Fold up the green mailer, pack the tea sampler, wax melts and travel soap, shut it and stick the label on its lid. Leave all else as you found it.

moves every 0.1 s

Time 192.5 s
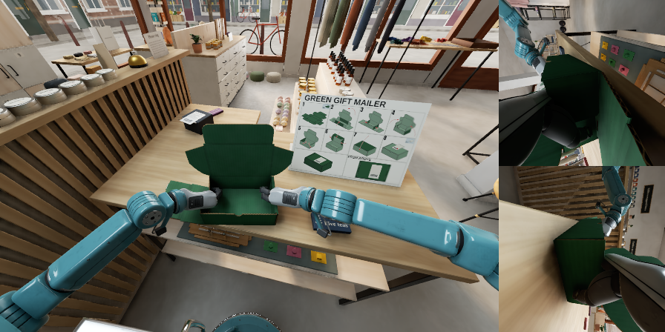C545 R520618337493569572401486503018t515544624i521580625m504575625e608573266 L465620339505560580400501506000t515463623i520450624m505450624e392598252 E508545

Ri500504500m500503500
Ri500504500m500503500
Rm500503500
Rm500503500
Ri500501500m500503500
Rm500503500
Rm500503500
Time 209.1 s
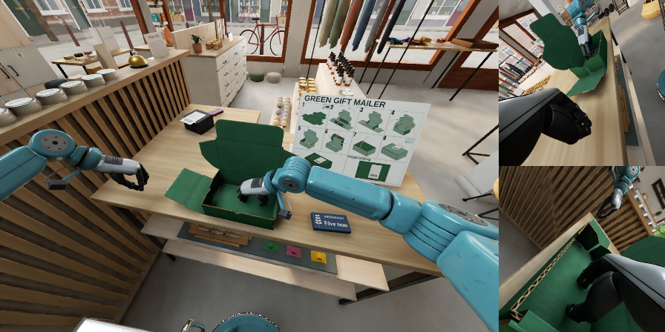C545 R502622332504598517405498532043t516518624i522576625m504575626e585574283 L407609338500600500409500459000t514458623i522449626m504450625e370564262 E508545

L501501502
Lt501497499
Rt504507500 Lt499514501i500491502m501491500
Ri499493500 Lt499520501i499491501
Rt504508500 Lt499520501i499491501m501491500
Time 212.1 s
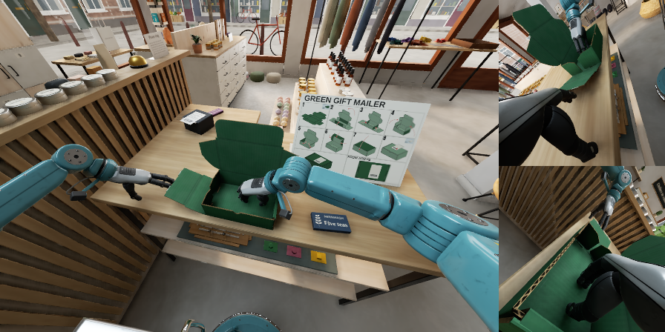C545 R502622332505598517405499533038t515520624i521571624m504575626e585574283 L412620337500600500408500461096t512487624i524370611m504364616e373570262 E508545

L521489500501505497500t500501500
Ri501498500 L517480502501506495500
Rt504507500i501499501 L515475503502508493500t500501500i500499499
Ri501500501 L517476504502510492500
Ri500501501 L520479504502511492500t500501500
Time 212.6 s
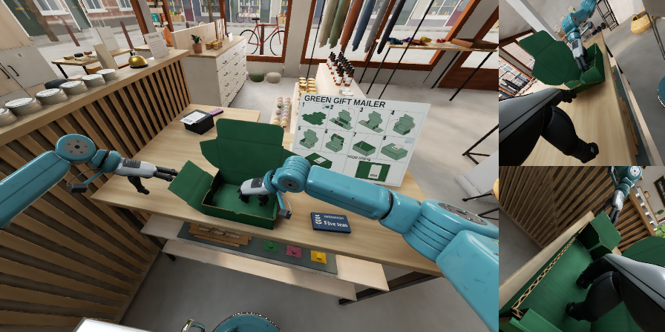C545 R502622332506598517406500533038t516520624i521570624m504575626e585573283 L421612337508600502405508471096t512488624i524370611m504364616e374571266 E508545

Ri500502501 L523481505502512492500
Rt503506500i500503502 L525484505501514493500
Ri500504502 L527488506500515495500t499501500
L528490508500517497500i501500500
Rt503505499i500506501 L529492509500518499500
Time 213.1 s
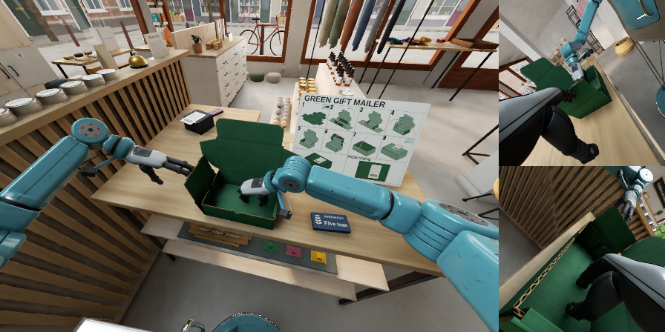C545 R502622332505598517405499533037t516520625i521570625m504575626e585574283 L436602339520598500402520499096t511489624i524370610m504364616e383575277 E508545

Ri501508501 L521495507500513500500t500501500
L509499504t500501500m500498500
Ri501509501 L501501502t500501500m500497499
Rt502504500i500510501 Lt500501500i499500500
Ri500511502 Lt500501500m500498498
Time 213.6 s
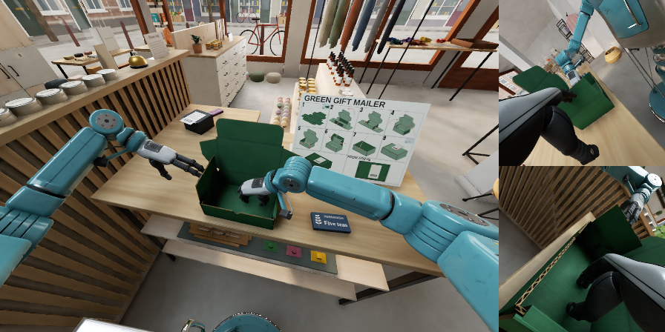C545 R502622332505598517405499533038t516521624i521571624m504575626e586574283 L441600341520598498403520510096t511491624i525370610m504363616e388575283 E508545

Rt502503501 Lt500501500i498509506m500508504
Rt502502501i501512502 Lt500501500i498508506m500512507
Ri501513502 Lt500502500i499516509m500511506
Rt502501501i501514502 Li499517508m500506503
Lt499502500i500517507m500505501
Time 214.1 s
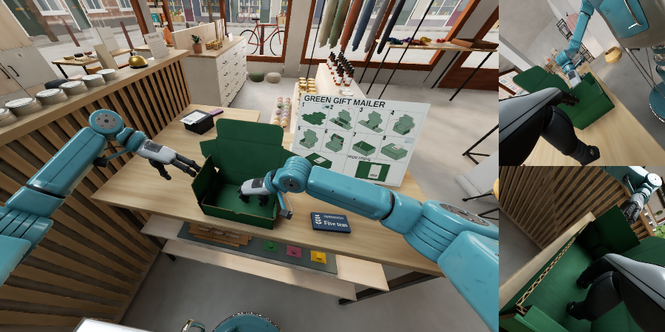C545 R502622332505598517405499533037t516521624i521571625m504575626e585574283 L441600341520598498403520510096t511493625i523386620m504375622e387575283 E508545

Rt502500500i501515501 Lt499502500i499518505m500505502
Rt502499500i501516501 Lt500501500i499518504m500506502
Ri501517501 Lt500499500i499518503m500506502
Rt502498500i501518501 Lt501497500i499514501m500506502
Lt501496500i500510500m500506502
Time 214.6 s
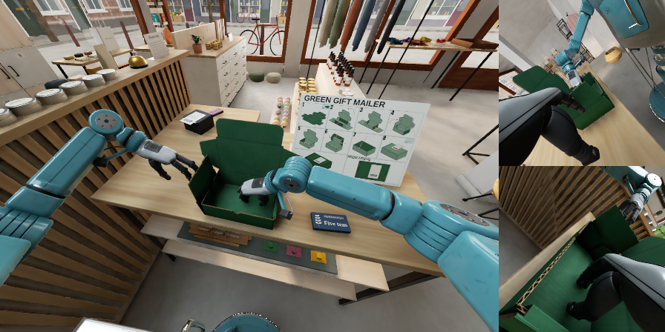C545 R502622332505598517405499533037t516521624i521571625m504575626e586574283 L441600341520598498403520510079t511493625i521413626m504384625e387575283 E508545

Rt502497501i501519501 Lt501495500i500506499m500506501
R502519500i501520501 Lt501495499i500504499m500506501
Rt501496501i501520501 Lm500506501
Lt500498500m500506501
Rt501496501i502516501 Lm500506500
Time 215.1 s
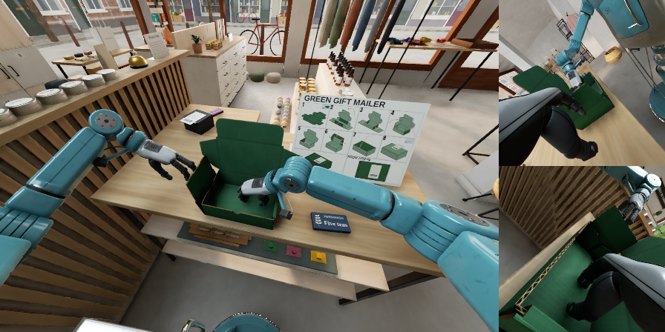C545 R502622332504598517405499533041t516520624i521577625m504575626e586574283 L441600341520598498403520510064t512486624i521420625m504394627e387575283 E508545

Rt501496501 Lm500506500
Rt501496501i502514501 L505501502499502500500t503500500m500503498
Rt501496501i501512500 L515500501499503500500m500507498
Rt501496501i501510500 L523499500500504500500m500507498
Rt501496501i501508500 L526498500500505500500m500510499
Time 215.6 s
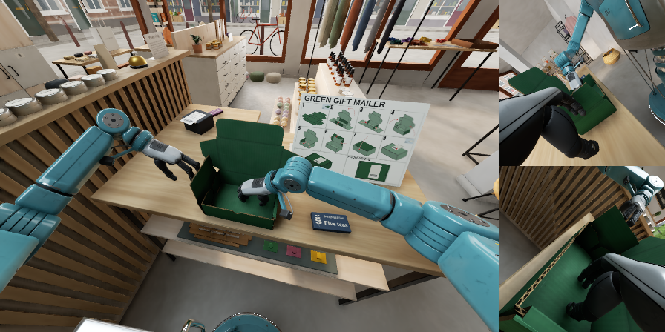C545 R502622332504598517405498533044t515519624i521582626m504575626e586574283 L446600340520598497403520513059t515486624i521420625m504405625e390576285 E508545

Ri501506500 L525498500500505500500m500512500
Rt501496501i501503500 L525498500499505500500m500512500
Rt501496501i501501501 L520499500500504499500t501492500i500505500m499500500
Ri500499501 L511500501t501482498i500511499m500500499
Ri500498501 Lt500502500i500499500m500501500
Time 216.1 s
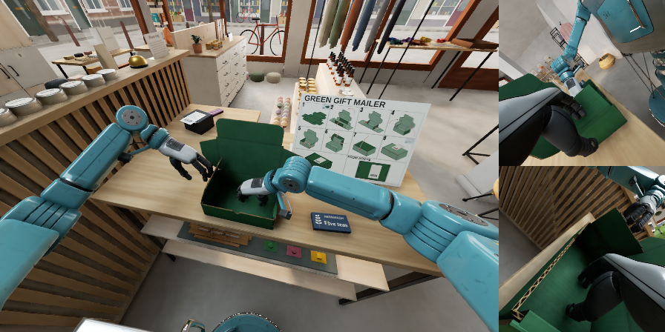C545 R502622332504598517405498533046t515518625i522583626m504575626e585574283 L457598339521598496404521520043t515479624i521425625m504417625e396578289 E508545

Ri500497500 Lm500503500
Ri500496500 Lm500503501
Ri500495499
Rt502498500i500493499
Ri500492499
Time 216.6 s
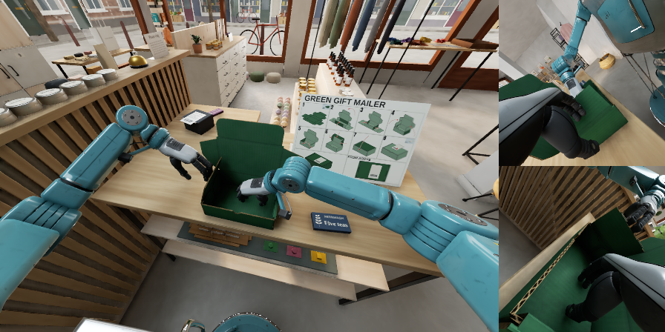C545 R502622332504598517405499533047t514517625i521582626m504575626e585574283 L457598339521598496404521520051t515487624i521420625m504421625e396578289 E508545

Rt502499500i500491499 L503502502m500499500
Ri500490500 L510503501m500498500e501499501
Rt503501501i500489500 L517505501502500500500
Ri500488500 L519507502505500500500
Rt503502501i500487499 L518510503506500499500m500496500
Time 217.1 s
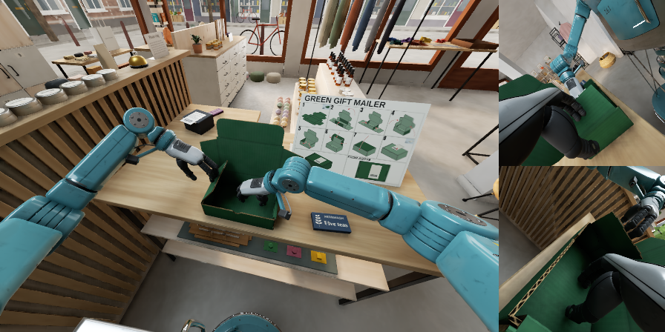C545 R501622332504598517405498532047t514516625i521581626m504575626e585574283 L462600339521598499404521521050t515487624i521422625m504421625e397578290 E508545

Rt503502500i500486498 L516514504507500499500
Rt503503500i500486498 L515517505507500499500i500496501m500499500
Ri500488498 L512519505507500498500i500495501m500501500
L508520506508500498500
Rt503503501i501492499 L504521507508500499500i500496500
